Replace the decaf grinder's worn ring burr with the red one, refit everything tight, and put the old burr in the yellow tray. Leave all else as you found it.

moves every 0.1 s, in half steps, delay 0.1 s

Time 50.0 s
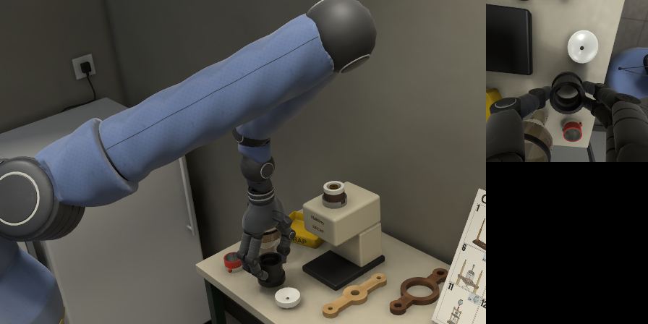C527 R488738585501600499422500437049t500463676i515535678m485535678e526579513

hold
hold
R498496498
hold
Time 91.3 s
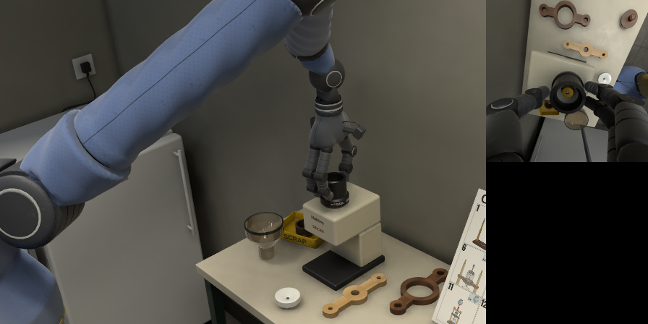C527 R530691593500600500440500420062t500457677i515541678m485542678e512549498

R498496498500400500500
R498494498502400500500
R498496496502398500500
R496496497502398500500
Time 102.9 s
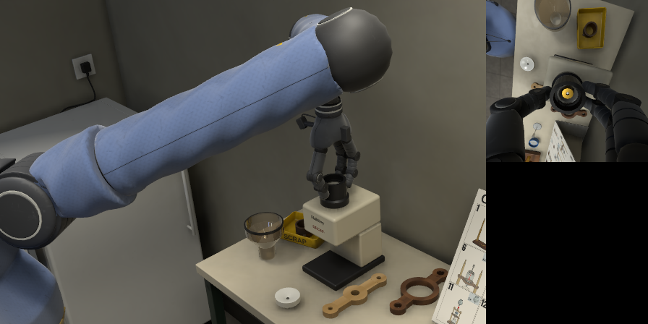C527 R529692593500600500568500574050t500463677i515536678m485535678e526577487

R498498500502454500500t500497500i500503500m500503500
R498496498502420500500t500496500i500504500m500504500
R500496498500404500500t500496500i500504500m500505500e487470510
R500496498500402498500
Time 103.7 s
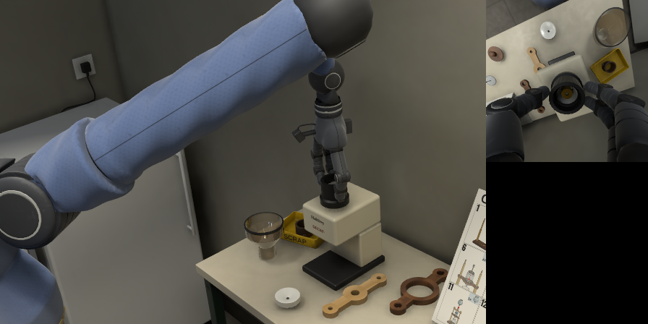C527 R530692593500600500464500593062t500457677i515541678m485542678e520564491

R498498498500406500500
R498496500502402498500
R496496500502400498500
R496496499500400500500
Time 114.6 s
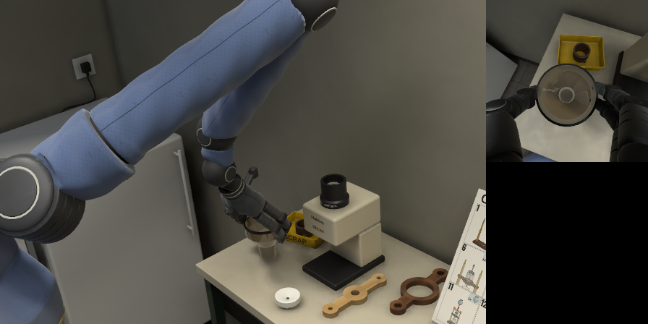C527 R486728615530587540580500440091t500441677i515555678m485555678e514566535

R498416498500504500500
R502400498500506500500
R503392496500508500500
R507388493500510500500e468430439
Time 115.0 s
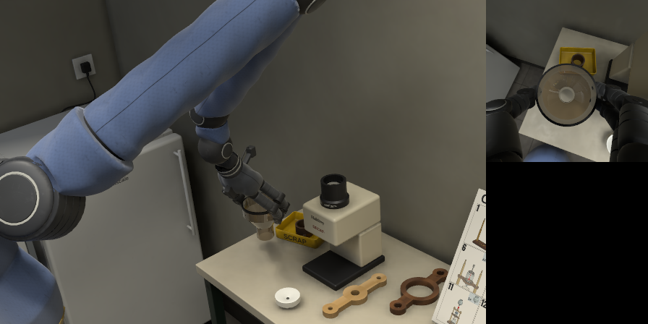C527 R486710614531587539578501437091t500441677i515555678m485555678e510553523

R513388492498510500500
R517390490498510500500
R523392487500512500500
R532396484500512498500
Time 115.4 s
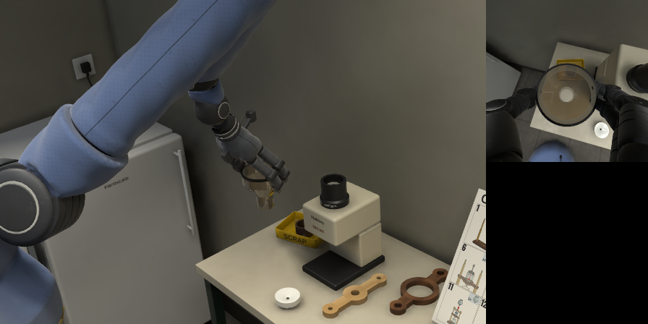C527 R489687612533587537573501432091t500441677i515555678m485555678e503539507

R542400479500512498500
R553408473500512500500e485480411
R564418466500512500500e491490408
R576438460500510500500e501506413
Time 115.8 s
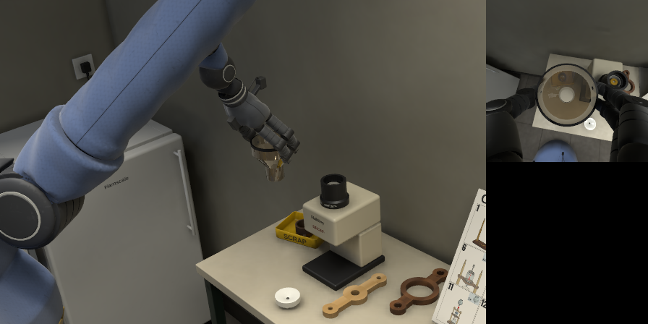C527 R498669608536587535568502426091t500441677i515555678m485555678e500534493

R585458455500510498500
R591480452500510498500
R587494455500508498500
R570504463500506498500
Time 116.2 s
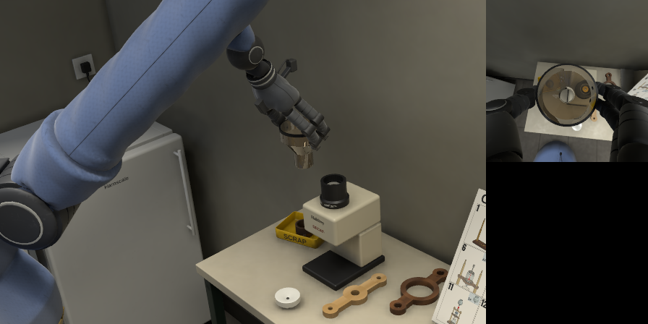C527 R516660599538587533562502422091t500441677i515555678m485555678e500537474

R549508472
R528510482
R513512490500502498500
R503518496
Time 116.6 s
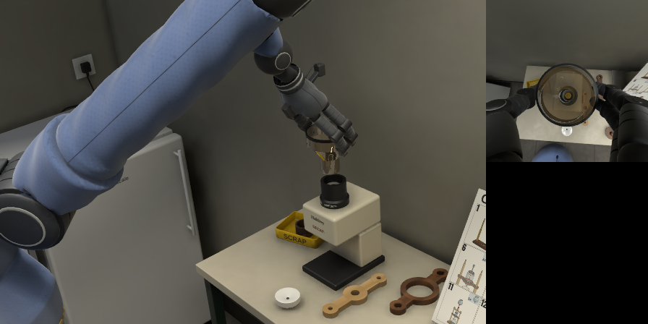C527 R528662592539587532561502420091t500441677i515555678m485555678e503542466

R500520498
R498510498
hold
hold
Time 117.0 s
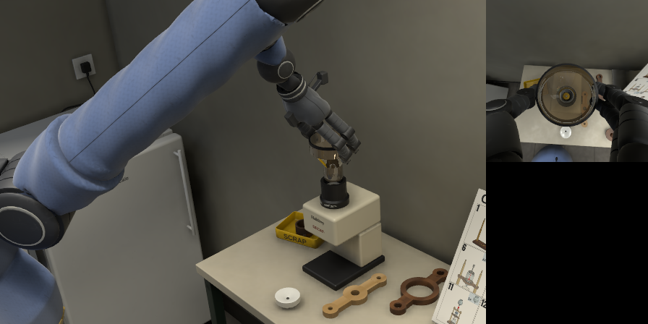C527 R529666592539587531560502420091t500441677i515555678m485555678e505544467

R496496499
hold
R498498498
R498500498
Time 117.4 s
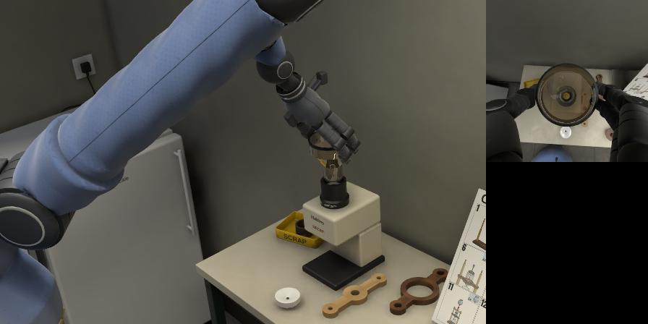C527 R529666592539586531560502420091t500441677i515555678m485555678e505544467

R496504499
R496508499
R496508499
R496508499
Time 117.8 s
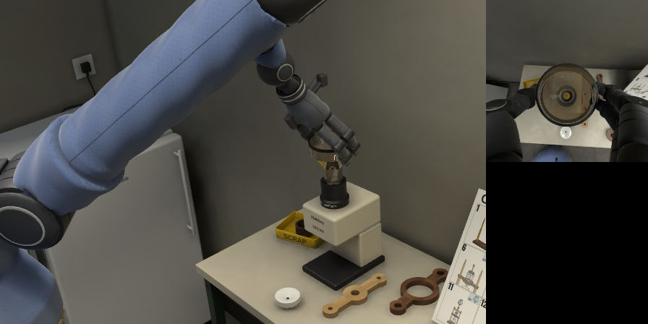C527 R529668592539586531560502420091t500441677i515555678m485555678e506545468

R496508499
R498506498
R498504498
hold
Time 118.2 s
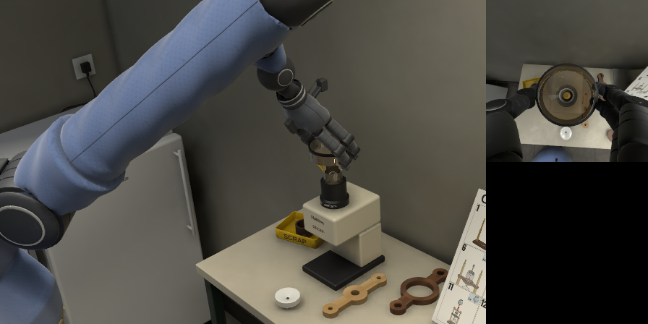C527 R529670592539586531560502420091t500441677i515555678m485555678e507546469

hold
R498506496t500530496i500476497m500477497
R498512496t500531496m500476498
R498518496i500475498
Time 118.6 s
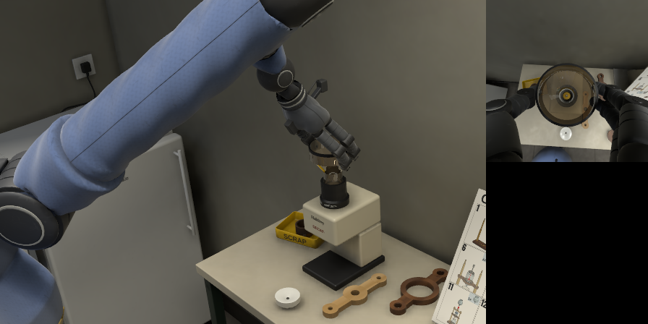C527 R529670592540586532560502420090t500441676i515554678m485554678e507546469

R498524498
R498524498e509512511
hold
R498514496
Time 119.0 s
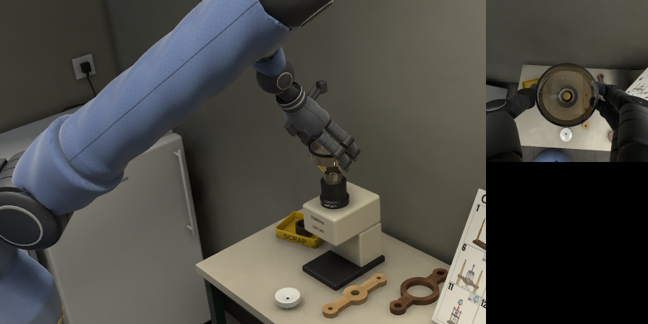C527 R529671592540586532560502420090t500441676i515554678m485554678e507546469

R498506496
R498498496
R498494496
R498492496
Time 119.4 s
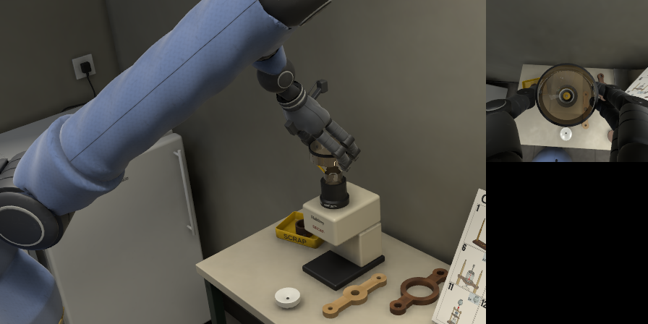C527 R529671592540586532560502420090t500441676i515554678m485554678e506546469

hold
hold
R496494499500502500500t500516499i500488499m500488499
R496496499t500501500i500499500m500499500
R498496498500502502500t500499500i500501500m500501500
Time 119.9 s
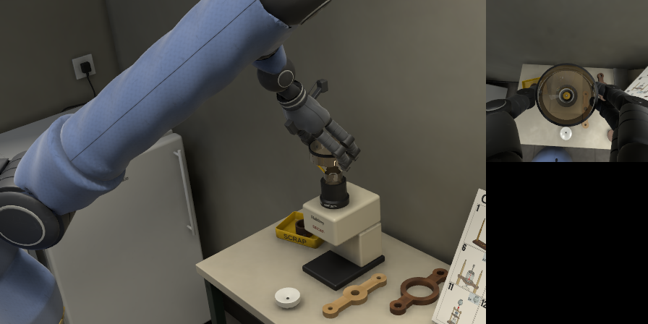C527 R529671592540586531559502420091t500441676i515555678m485555678e506545470

Rt500498500i500503500m500503500
R498496498502502500500t500497500i500504500m500504500
R496496499502504500500t500493500i500509500m500508500
Rt500491500i500510500m500509500
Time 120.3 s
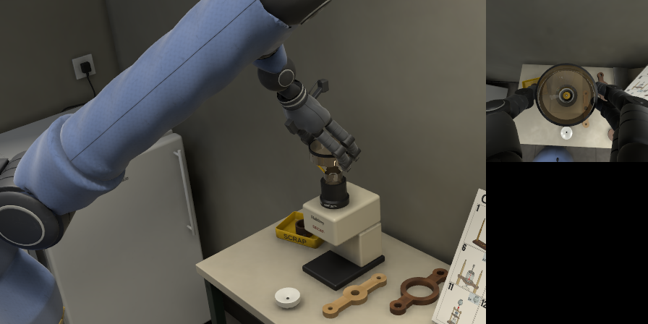C527 R529670592539587531559502419097t500438676i515557678m485558678e506545469

R498494498t500495500i500507500
R498482496t500499500
R493464495
R487444492
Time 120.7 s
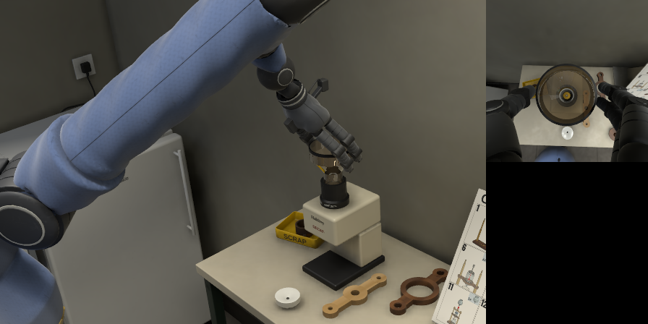C527 R529668592540587531558503418113t500431676i515567678m485566678e505544468

R478430487
R467428476
R458434469
R460452473
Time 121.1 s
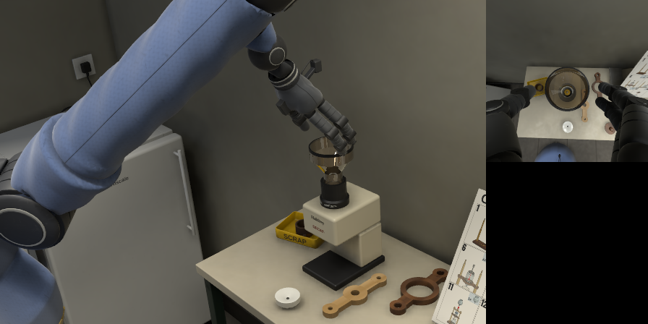C527 R525656589540586531558503418113t500431676i515567678m485566678e499538463

R469468480e495506472
R483486490e510518483
hold
R498498498
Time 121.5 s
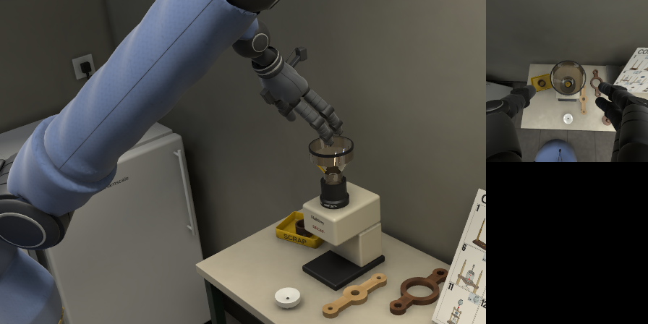C527 R518649585540586531558503418113t500431676i515567678m485566678e495537457

hold
hold
hold
R498496498
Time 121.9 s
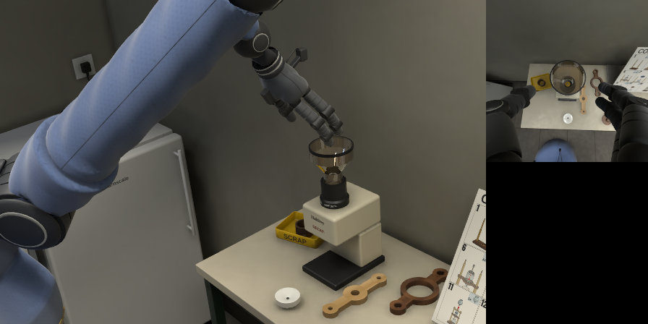C527 R519649585540587531558503418113t500431676i515567678m485566678e495537457

R498496498
hold
hold
hold
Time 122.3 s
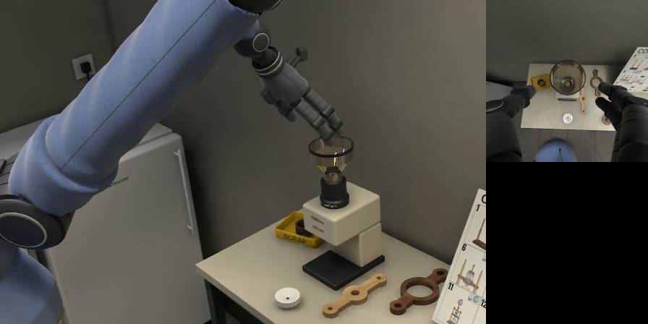C527 R519649585540587531558503418113t500431676i515567678m485566678e495537457

R496496499
hold
hold
hold
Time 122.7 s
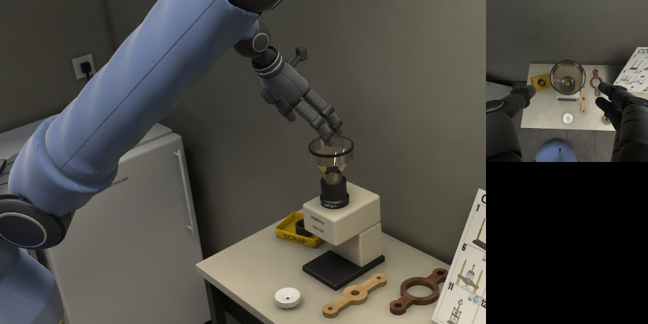C527 R518649585540587531558503418113t500431676i515567678m485566678e495537457

done
